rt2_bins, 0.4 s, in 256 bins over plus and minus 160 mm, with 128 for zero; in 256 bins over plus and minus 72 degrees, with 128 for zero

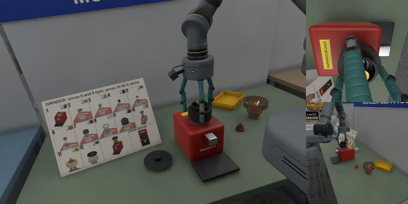R 424 189 183, 0 0 -100, -71 -70 0, 91. Base. Camera -139 465 542, 88 -18 -44, -25 -96 -12

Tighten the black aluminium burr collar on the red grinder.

0 128 128 128 128 128 170 97 128 128 128
